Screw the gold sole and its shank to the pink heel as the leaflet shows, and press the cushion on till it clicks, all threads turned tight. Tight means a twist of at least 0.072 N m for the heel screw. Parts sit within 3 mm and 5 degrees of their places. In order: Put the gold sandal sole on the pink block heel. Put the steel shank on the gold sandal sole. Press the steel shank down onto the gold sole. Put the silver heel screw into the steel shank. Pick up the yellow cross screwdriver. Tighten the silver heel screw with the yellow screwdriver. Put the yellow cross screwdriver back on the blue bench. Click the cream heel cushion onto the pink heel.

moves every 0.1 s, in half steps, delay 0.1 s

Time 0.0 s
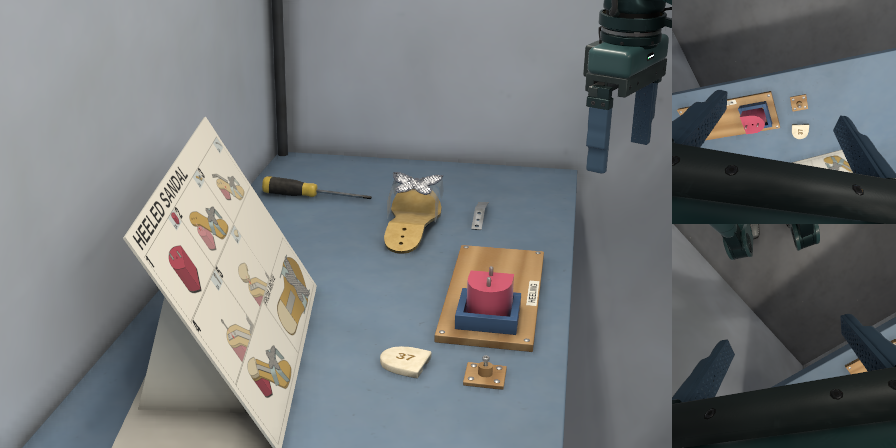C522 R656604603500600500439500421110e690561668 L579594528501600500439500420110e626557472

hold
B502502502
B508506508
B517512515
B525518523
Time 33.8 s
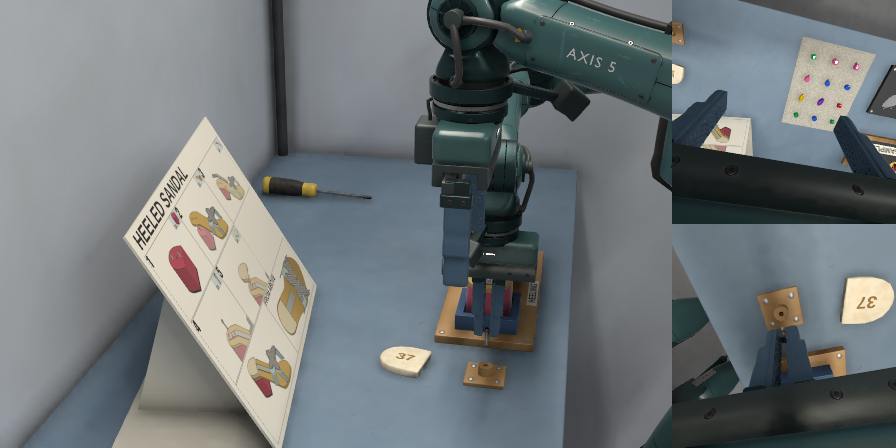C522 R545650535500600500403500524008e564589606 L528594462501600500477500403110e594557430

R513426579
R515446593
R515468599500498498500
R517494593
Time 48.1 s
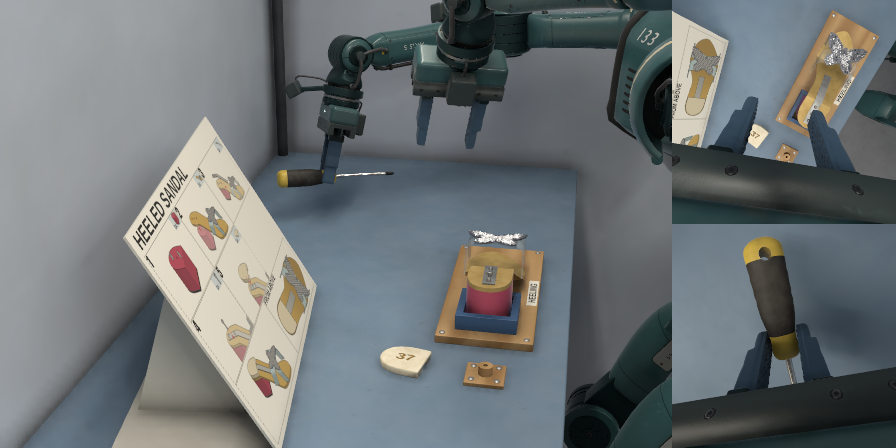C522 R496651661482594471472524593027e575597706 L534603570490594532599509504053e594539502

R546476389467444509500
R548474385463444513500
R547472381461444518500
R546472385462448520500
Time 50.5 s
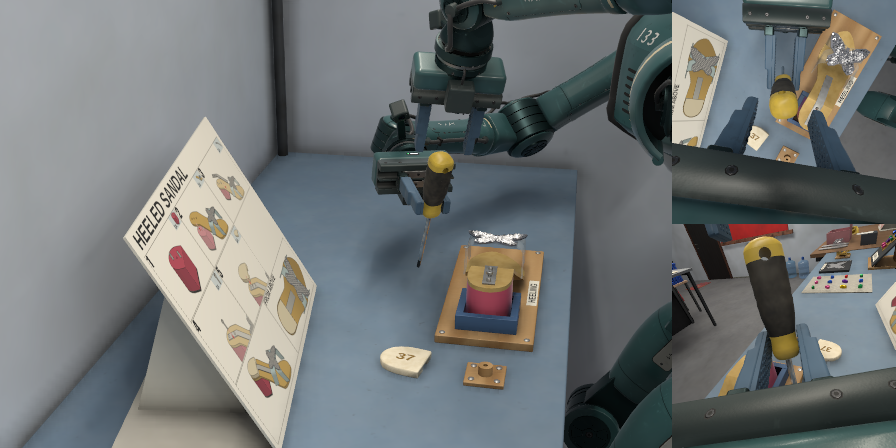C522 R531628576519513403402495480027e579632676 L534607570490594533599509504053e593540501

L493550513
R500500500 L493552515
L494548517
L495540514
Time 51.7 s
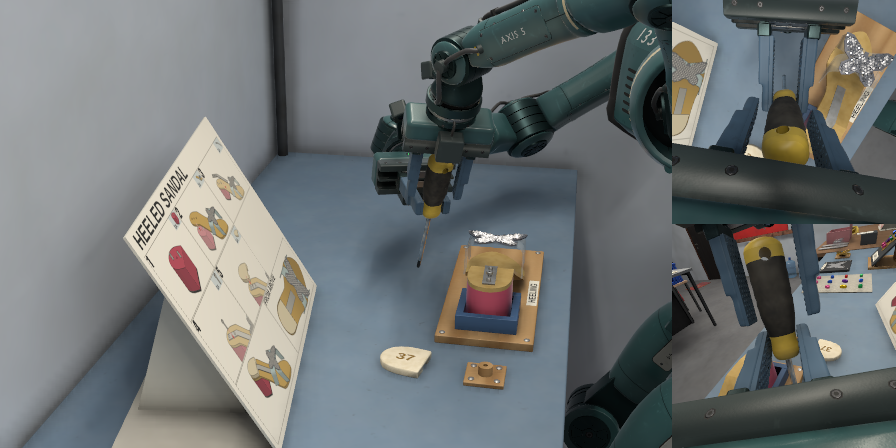C522 R531628576519513403402495480027e579632676 L532623575489594534599510504042e583540506

L500500500500500500460
L500500498500498500466
hold
L498500500500500500500
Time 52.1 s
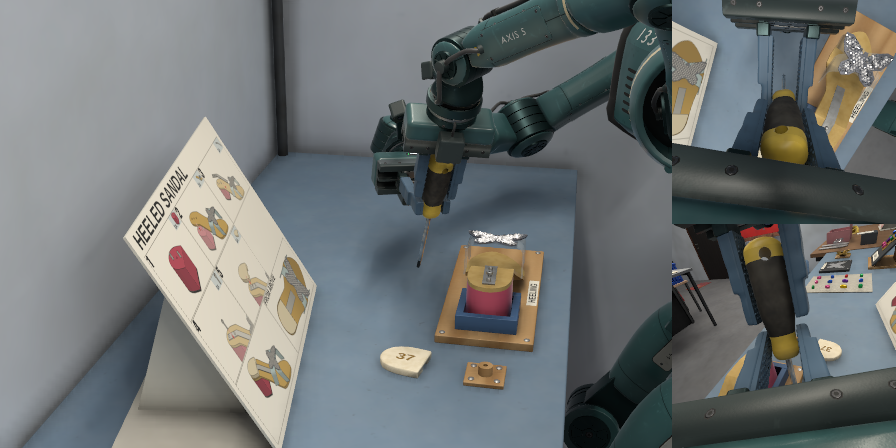C522 R531628576520513403402495480027e579631676 L532623575489594534599510505034e583540506

L498500500
hold
hold
R502500500500500500519
hold
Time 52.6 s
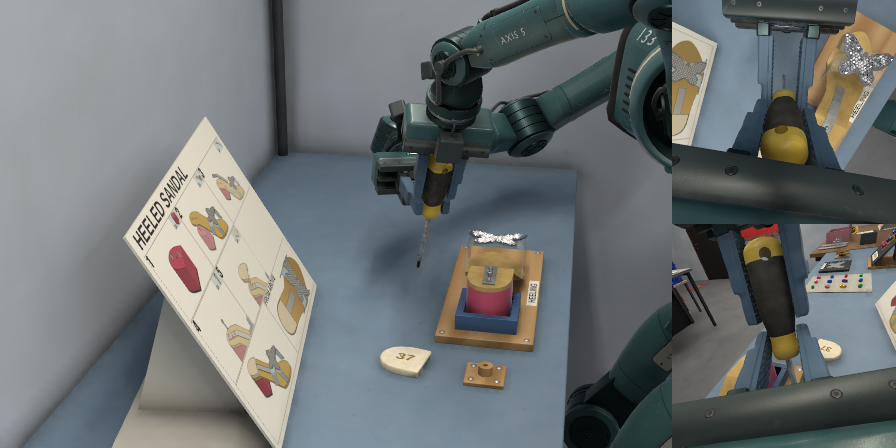C522 R531628576519513403402496480027e579631676 L532623575489594534599510504034e583540506

hold
hold
hold
hold
R498500504
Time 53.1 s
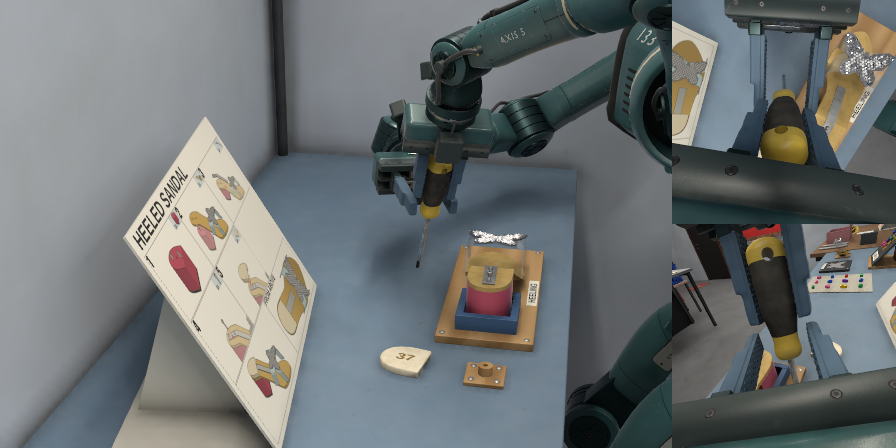C522 R531628576519513403402495480046e579632676 L532623575489594534599510504034e583540506

R497498510
R496496520
R493496533
R491494549502500502500 L504494498
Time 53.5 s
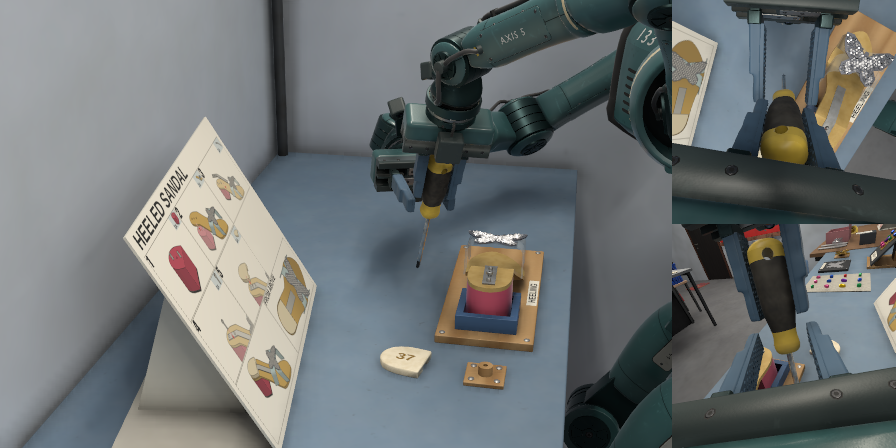C522 R530628580519513403402495480046e579631678 L532623575489594534599510504034e583540506

R488492565508498501500 L508484495496502500500
R487494572512498503500 L517468492490504499500
R486496568516498502500 L529450485484506496500
R489496555516498502500 L544438478477508494500e538482500
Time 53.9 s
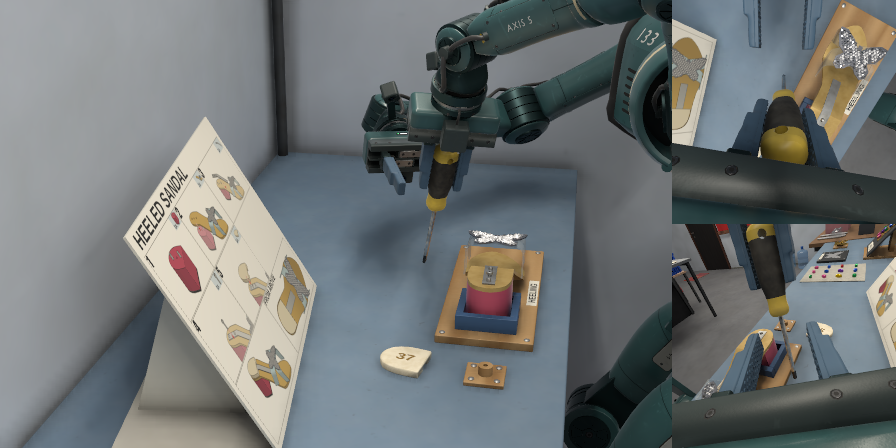C522 R528627595520521404402496479046e579628688 L535617573491596527600509501034e587537506

R493496537512498503500 L558432471471512493500e538488494
R496500520 L561444468467514493500e526496494
R499500508504500500500 L554468471471512493500e514496499
R500500502502500500500 L540494476477510492500e506494503
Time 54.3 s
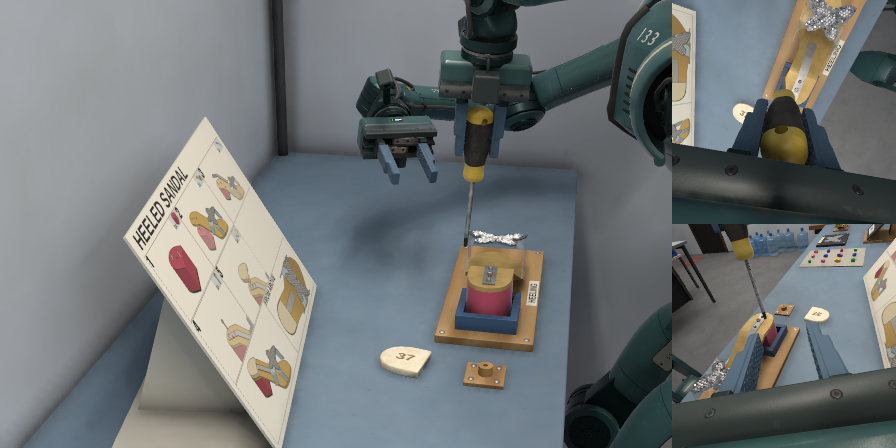C522 R527626600520527406403496478046e578625691 L546606568496599509600505492034e593536505

R500500500 L527512483485506493500
L513518493492504497500
L506516497
L500510500
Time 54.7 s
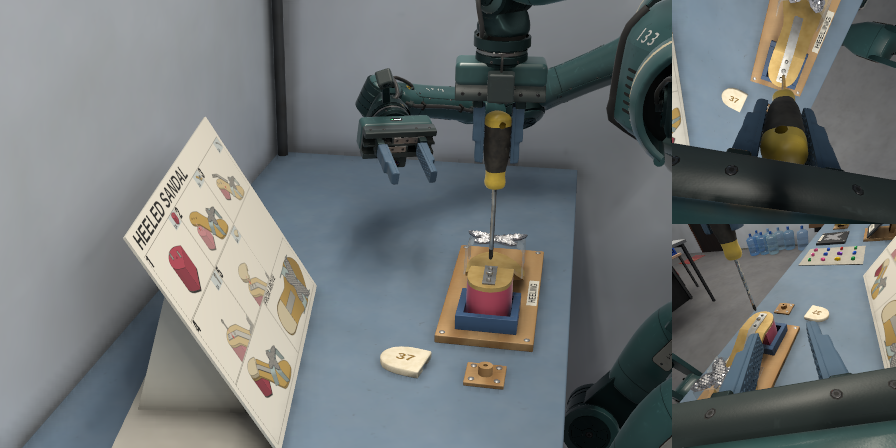C522 R527626600520528406403496478046e578625691 L551608565500600500599500487034e593535506

hold
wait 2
L500500500
L500504502
L498512502
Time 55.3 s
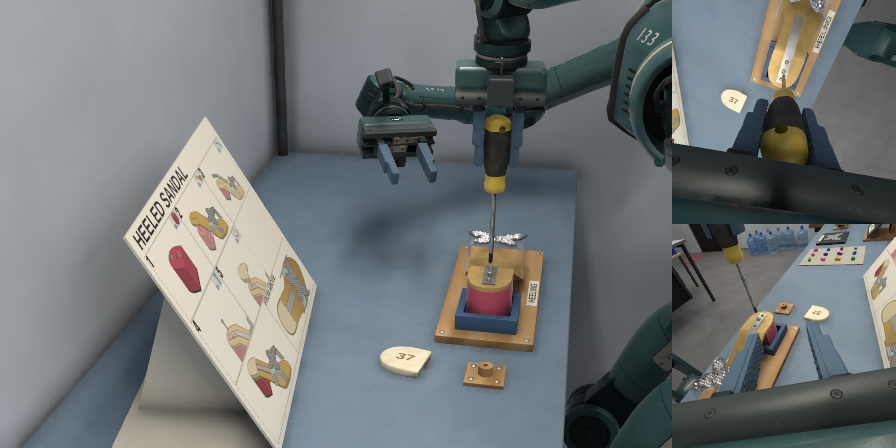C522 R527626600520528406403496478046e578625691 L551610565500600500599500488034e593535506

L498526502
L500528500500520500500
L500516498500558500500
L500512498500586500500
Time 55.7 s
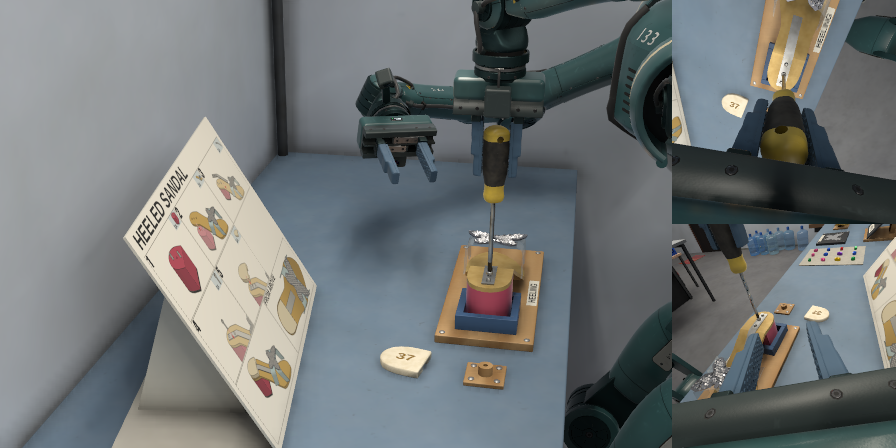C522 R527626600520528406403496478046e578624691 L550613565500600500595500470034e590537505

L500508498500596500500
L500504498500596500500
L500504498500598500500
L500504498500598500500
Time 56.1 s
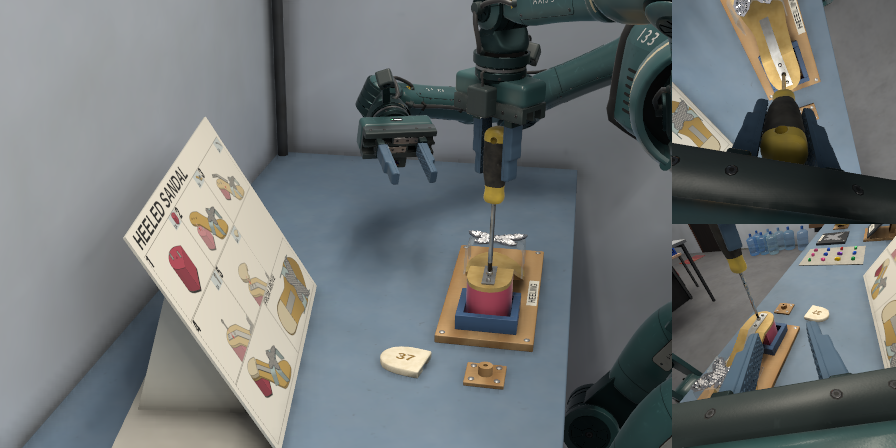C522 R527626600520528406403496478046e578625691 L551613565500600500553500415034e586544501

L500504498500598500500
L500504500498598500500
L500504500498596500500
L500504498500596500500
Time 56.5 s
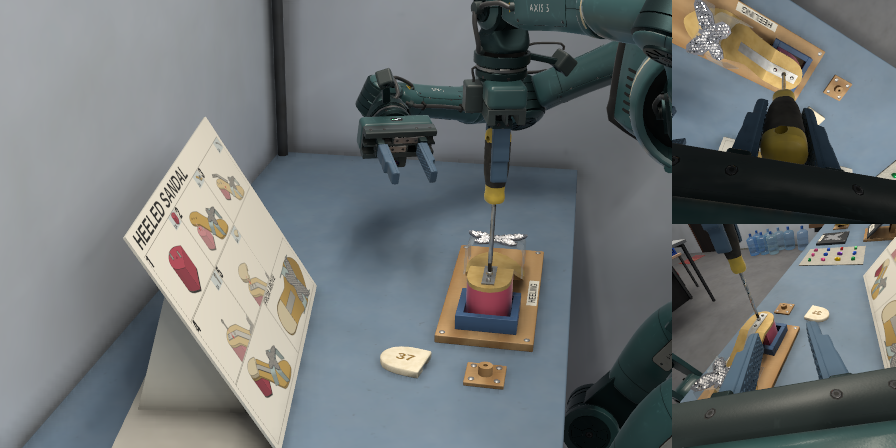C522 R527626600520528406403496478046e578625691 L551613565500600500486500401034e584549498

L500504498500598500500
L498504498500598500500
L500504500498598500500
L498504500498598500500
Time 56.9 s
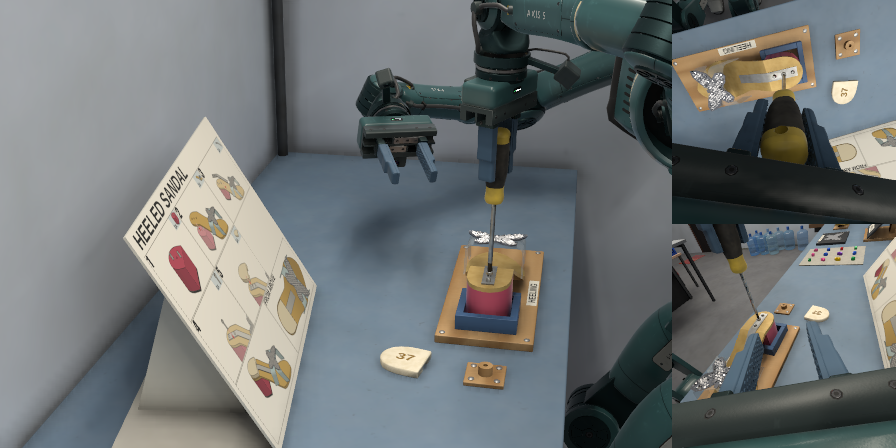C522 R527626600520528406403496478046e578625691 L551613565500600500425500434034e582553497

L498504498500598500500
L498504498500596500500
L498504498500596500500
L498504502498596500500
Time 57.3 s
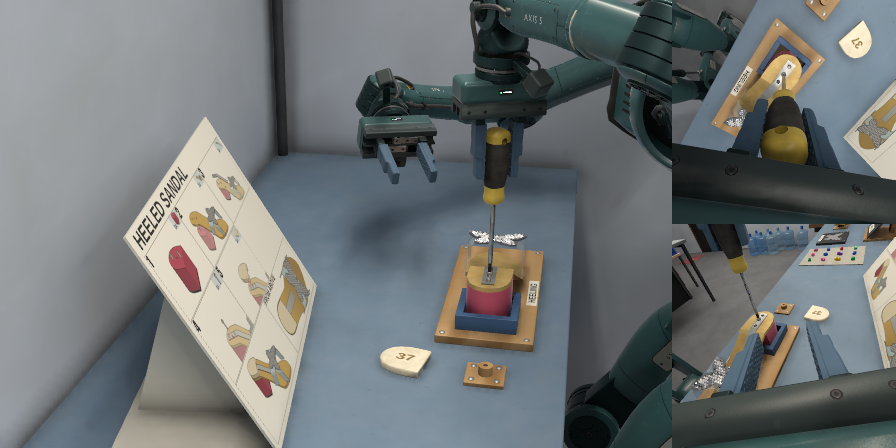C522 R527626600520528406403496478046e578625691 L550613565500600500401500490034e580556496

L498504502498598500500
L498504500500598500500
L498504500500598500500
L498504500500598500500
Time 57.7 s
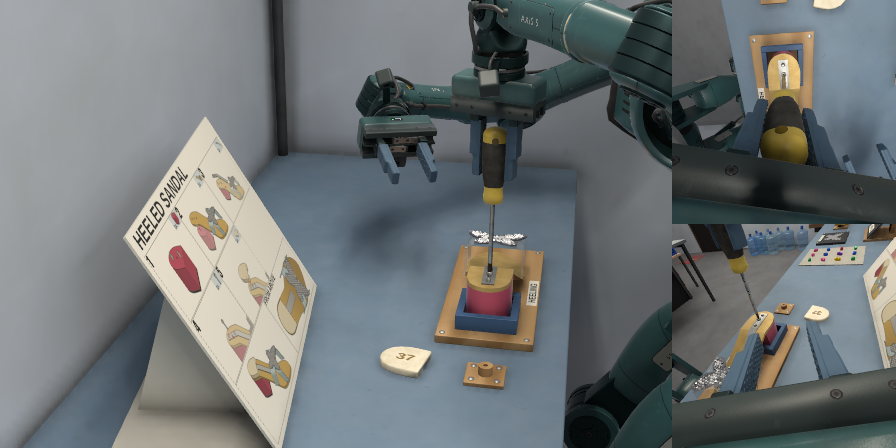C522 R527626600520528406403496478046e578625691 L550613565500600500423500564034e579558496

L498504500500596500500
L500504500500596500500
L500504500500598500500
L500504500500598500500
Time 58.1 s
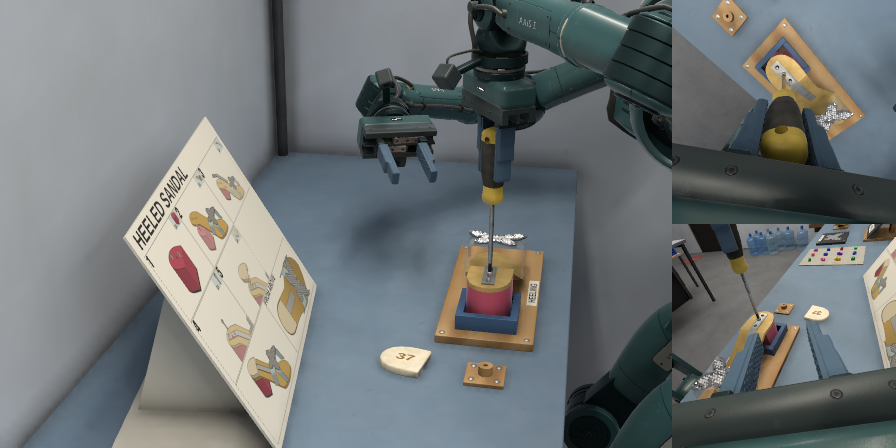C522 R527626600520528406403496478046e578625691 L550613565500600499474501597034e578559496

L500506500500598500500
L500504500500592500500
L500504500500562500500
hold
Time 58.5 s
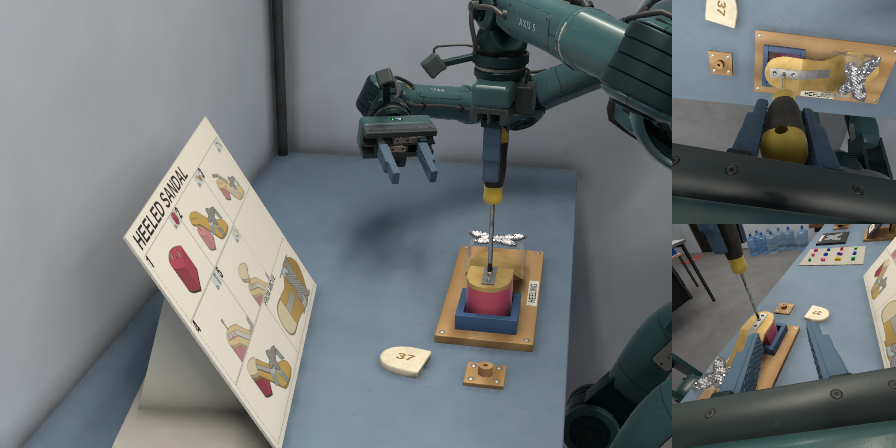C522 R527626600520528406403496478046e578625691 L550613566500600499542501591034e577560496

hold
hold
L500494500
L500490498502494500500
L498492498502452500500
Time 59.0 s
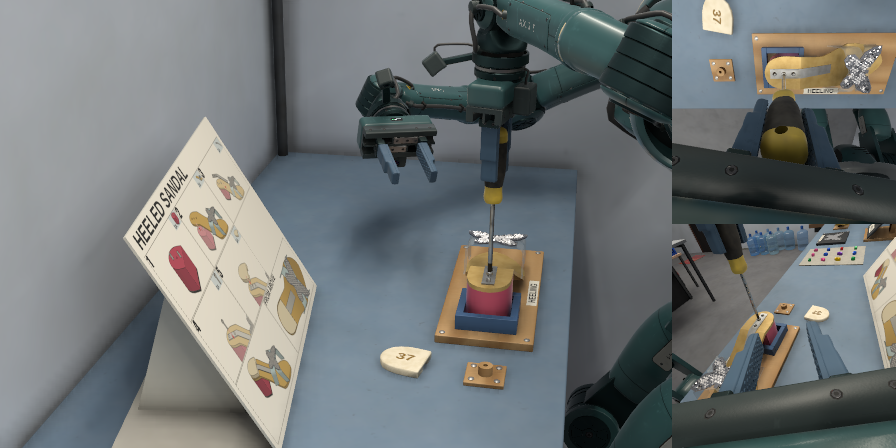C522 R527626600520528406403496478046e578625691 L550613566500600500544500590034e577560496

L498496500500406500500
L500498498500384500500
L500498500500378500500e508490497
L500500500500378500500
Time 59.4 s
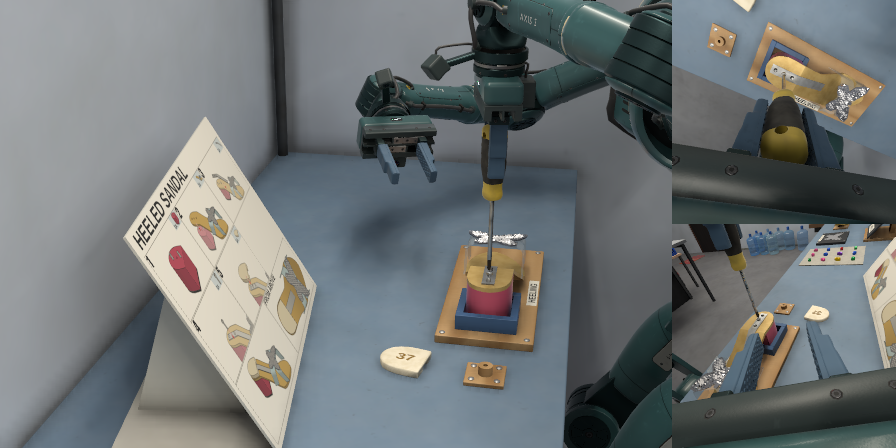C522 R527626600520528406403496478046e578625691 L550612565500600500478500598034e579558496

L500500500500378500500
L500500498500378500500
L502500496502378500500
L500500500500378500500e508486501
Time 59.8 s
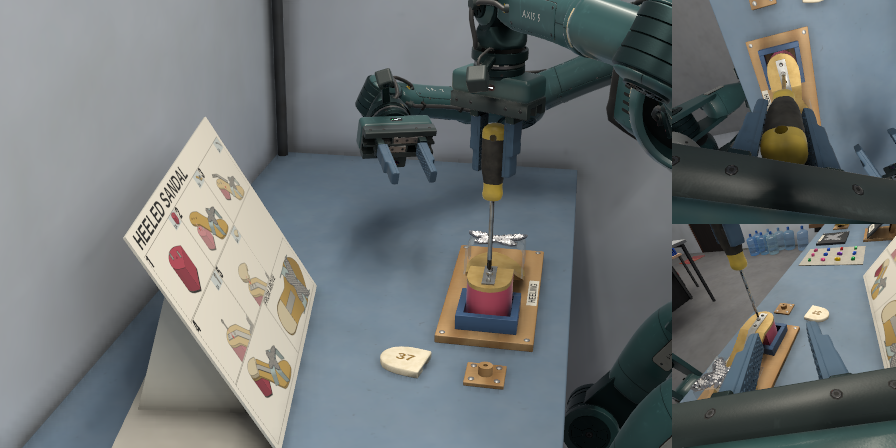C522 R527626600520528406403496478046e578625691 L550612565500600500410500544034e581554496

L502500502500378500500
L502500500500378500500
L500498500500378500500
L500498502500378500500
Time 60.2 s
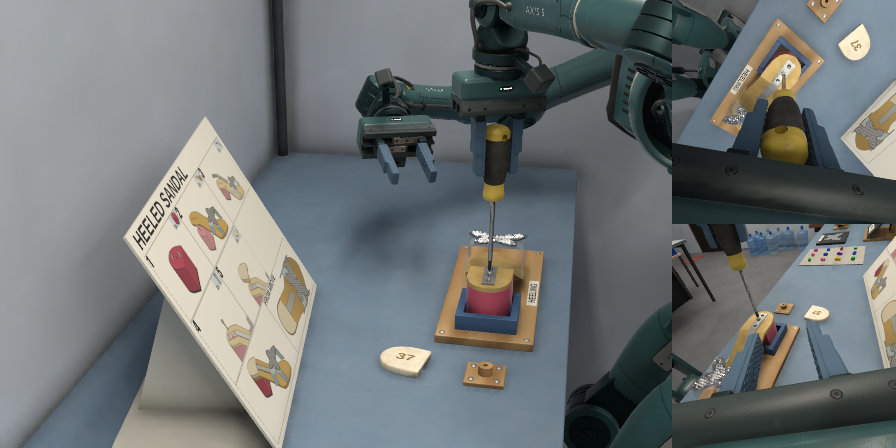C522 R527626600520528406403496478046e578625691 L550612565500600500410500457034e583550498

L504498500502378502500
L504500498502378502500
L500500500502378500500
L498500504500378500500
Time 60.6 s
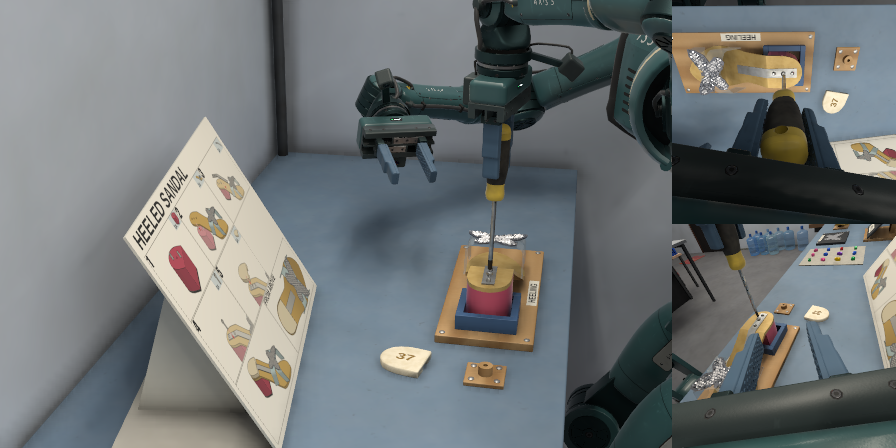C522 R527626600520528406403496478046e578625691 L551612565500600500477500403034e588543501

L500498504500378500500
L502498500502378500500e525460528
L498500498502380500500e511482513
L498502500500394500500e498502500
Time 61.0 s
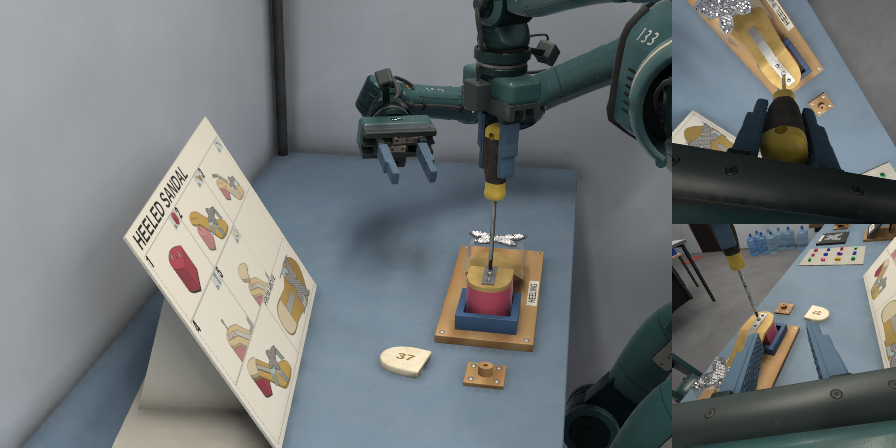C522 R527626600520528406403496478046e578624691 L551612565500600500552500415034e592535506

L498504502500414500500e494508497
L500508502500450500500e491510493
L500512500500488500500e487514489
L500510498500530500500e484522483
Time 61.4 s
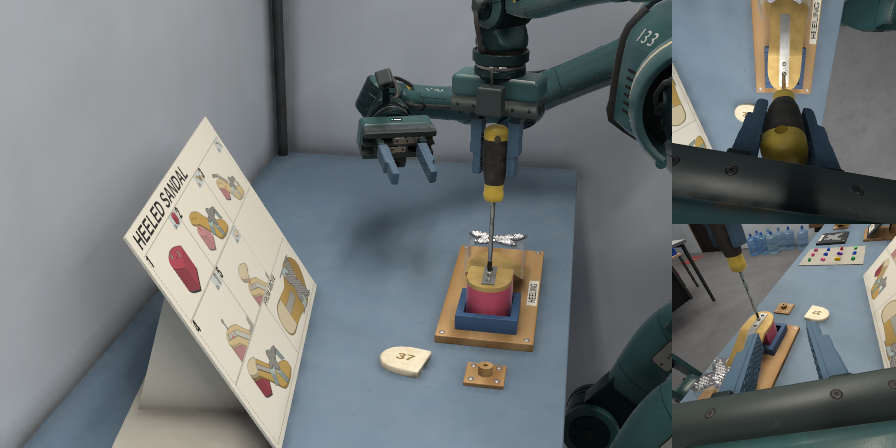C522 R527626600520528406403496478046e578625691 L550613565500600500592500461034e590537505

L500506498500566500500e484530479
L500506498500596500500
L500506498500616500500
L500506498500624500500
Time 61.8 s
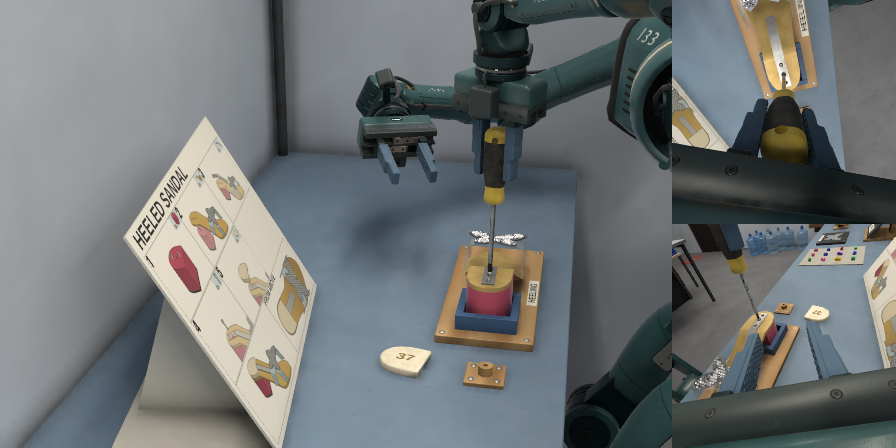C522 R527626600520528406403496478046e578625691 L551613565500600500569500427034e588542502

L498506496500624500500
L500506500498624500500
L498506500498624500500
L498506498500624500500
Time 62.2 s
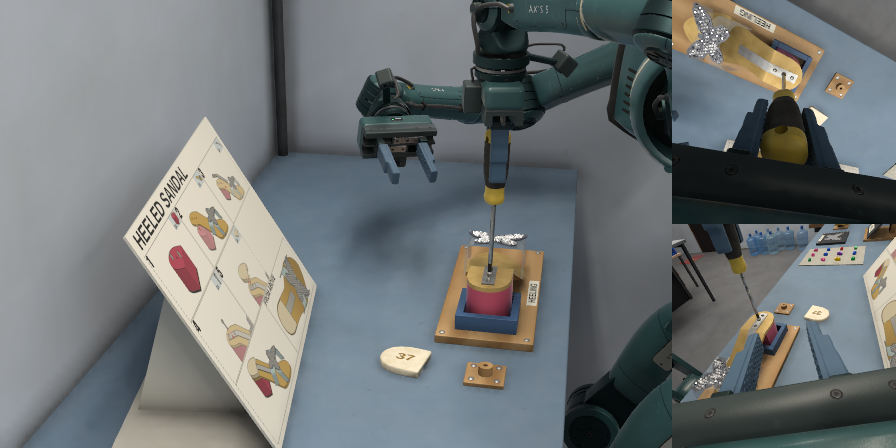C522 R527626600520528406403496478046e578625691 L551613565500600500487500401034e584549498

L498506498500624500500
L500506498500626502500
L500506498500624502500
L498506500498624500500
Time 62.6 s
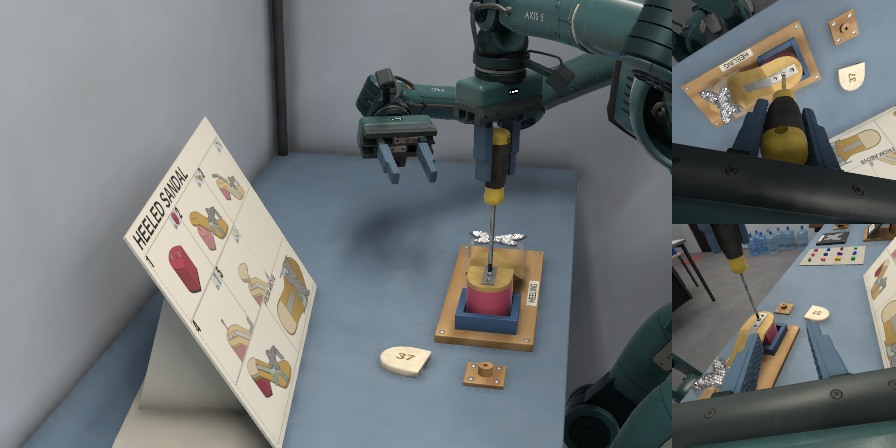C522 R527626600520528406403496478046e578625691 L550613565500600500414500449034e581554497

L498506500498626500500
L498506502498624500500
L498506498500624500500
L498506500500624500500
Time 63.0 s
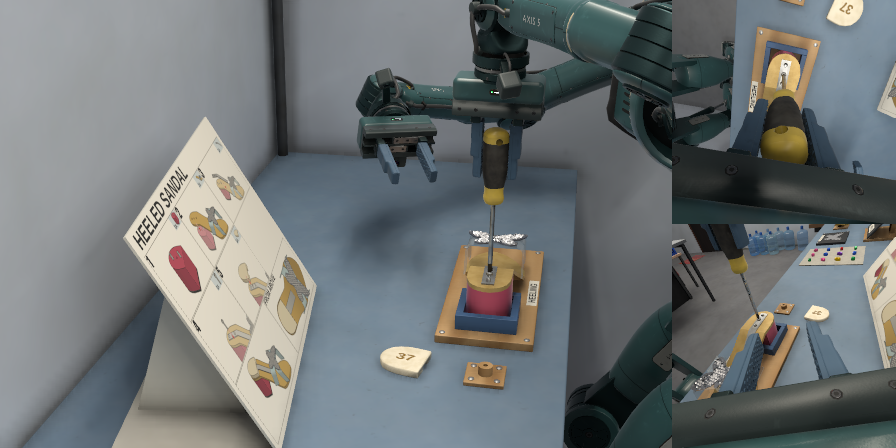C522 R527626600520528406403496478046e578625691 L550613565500600500411500545034e579558496

L498506500500624500500
L498506500500624500500e490520497
L498506500500626500500
L500506500500626500500
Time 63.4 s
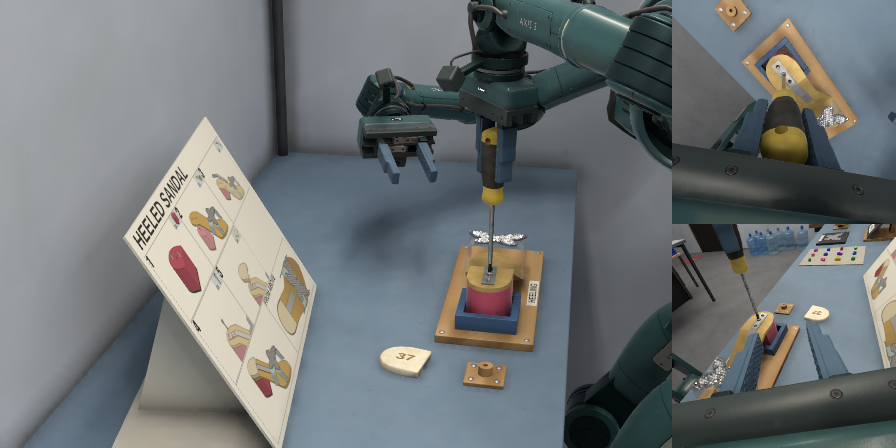C522 R527626600520528406403496478046e578625691 L550613565500600500468500595034e578560496

L502506500500616502500
L502506500500574502500
L500506500500530500500
hold
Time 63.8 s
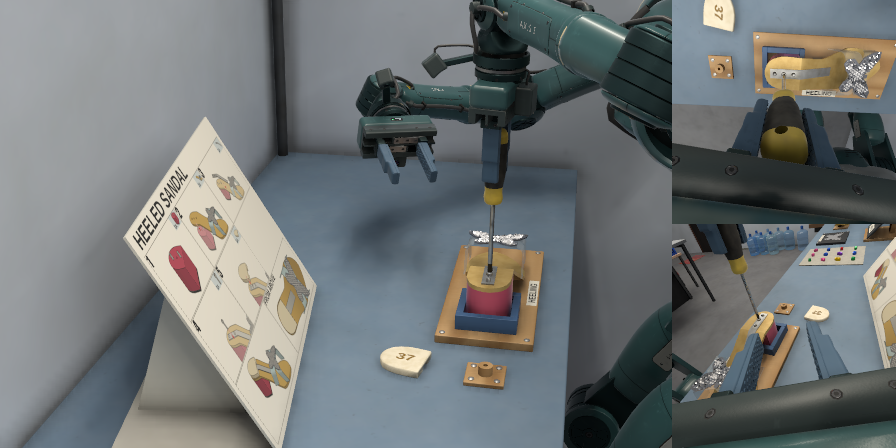C522 R527626600520528406403496478046e578625691 L550613565500600500543500590034e577562495

hold
L500498500
L500492500500494500500
L498490500500452500500e500498500
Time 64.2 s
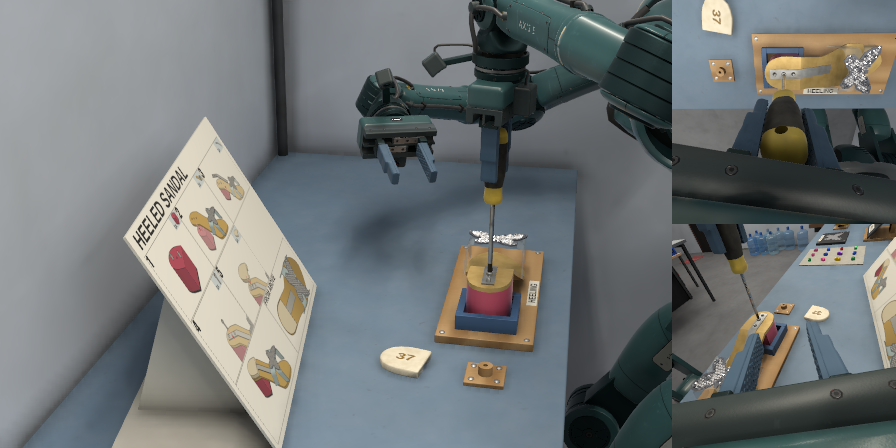C522 R527626600520528406403496478046e578625691 L550613565500600500544500590034e577562495

L498494500500406500500
L500500498502382500500
L500500500500380500500
L502500498500380500500
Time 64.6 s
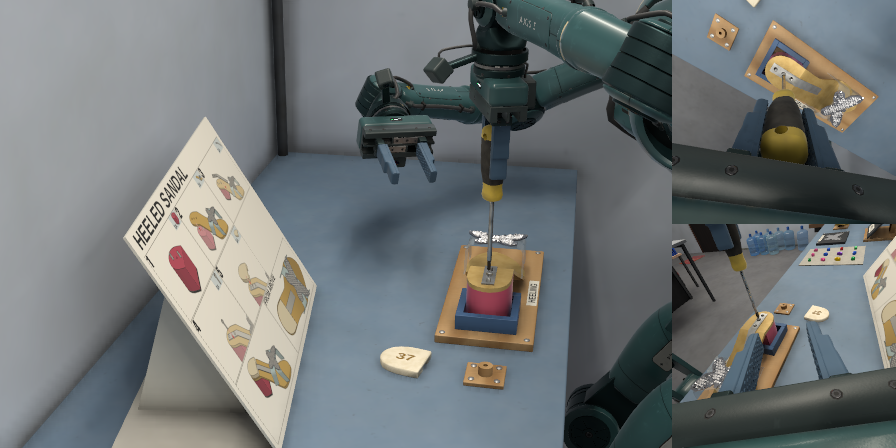C522 R527626600520528406403496478046e578625691 L550612565500600500478500598034e578560495

L500498500500378500500e504490502
L500500498502378500500
L500500500500378500500
L502500500500378500500
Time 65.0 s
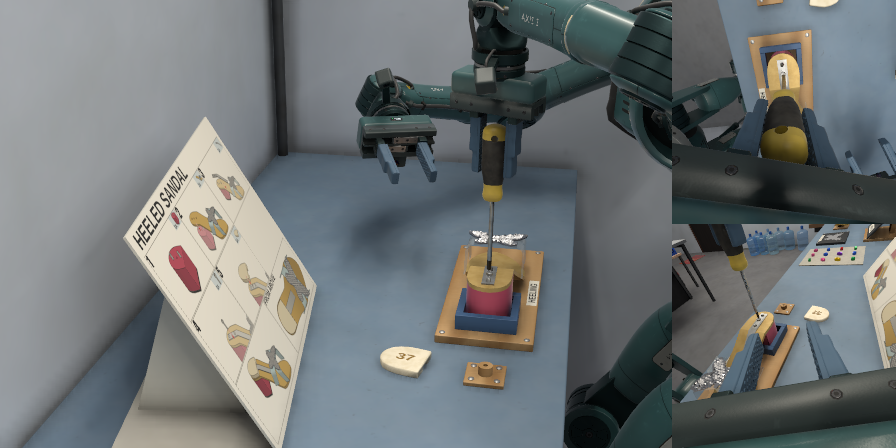C522 R527626600520528406403496478046e578624691 L550612565500600500410500544034e579558496

L502500500500378500500
L502500498502378500500e510486503
L500498498502378500500
L500500502500376500500
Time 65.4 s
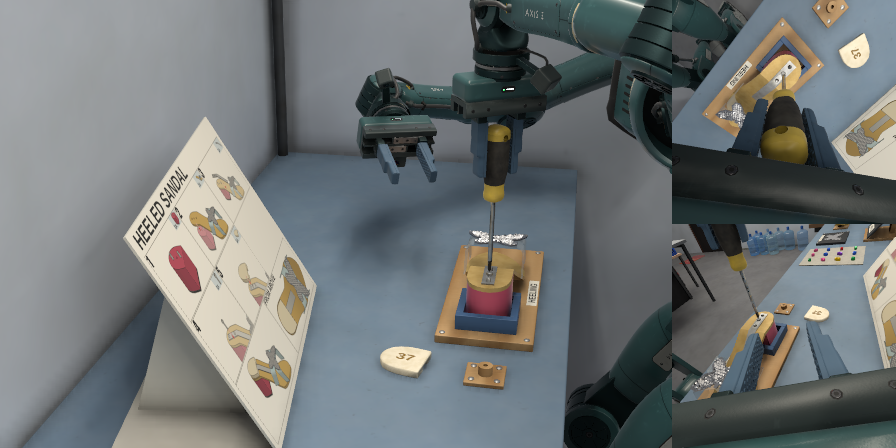C522 R527626600520528406403496478046e578624691 L550612565500600500409500458034e581554497

L502500502500378500500
L502500502500378500500e515476509
L500498498502378500500
L500498498502378500500
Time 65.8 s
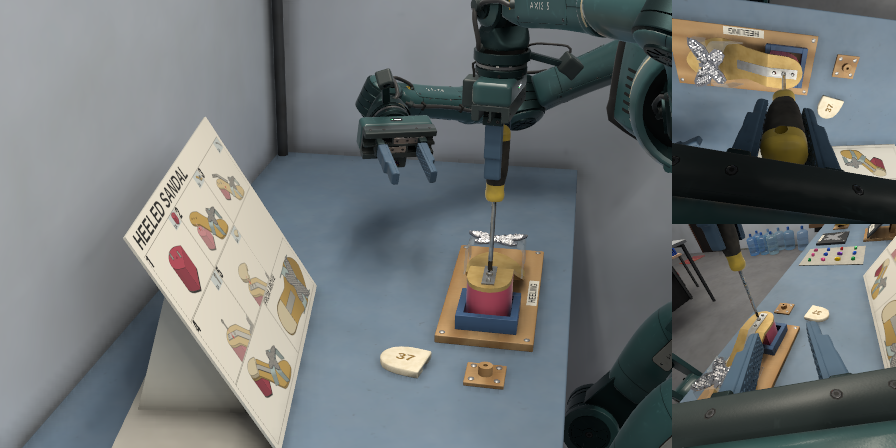C522 R527626600520528406403496478046e578625691 L550612565500600500488500401034e585547499

L500500502500378500500
L500500504500378500500
L498500504500382500500
L500500502500394502500
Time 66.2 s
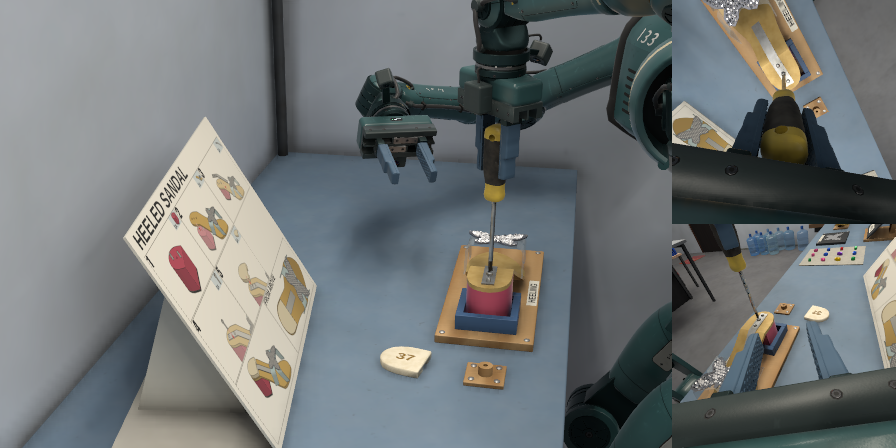C522 R527626600520528406403496478046e578625691 L550612565500600500561500421034e589540503

L502504500500414502500e507488507
L500508498502450500500
L500512498502486500500
L500508498500530500500
